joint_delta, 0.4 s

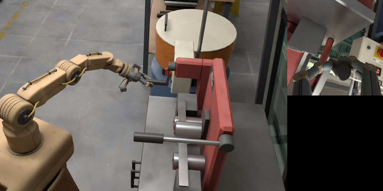R joints 8 81 35 -85 57 -32, 575 -234 973, 37 -77 -53, 72 60 -36, 13, tips 0 -12 107, 10 11 109, -10 21 110. Torso joints 514. Camera -421 -660 1891, 67 31 -67, 45 -89 3

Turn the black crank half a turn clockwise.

R501487520492503489487t500511495i500491494m500482490
